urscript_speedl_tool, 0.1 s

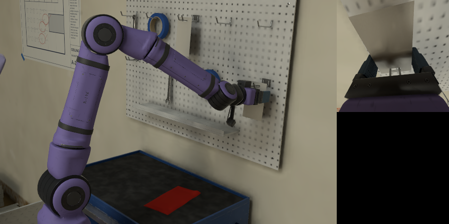R 310 308 1419, 71 11 69, -70 -1 72, 79. Camera 741, 1 26 97, 100 -3 0

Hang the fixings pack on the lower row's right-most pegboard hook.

speedl(in_tool([0.000, 0.000, 0.000, 0.00, 0.00, 0.00]), a=5)
rq_move(0)
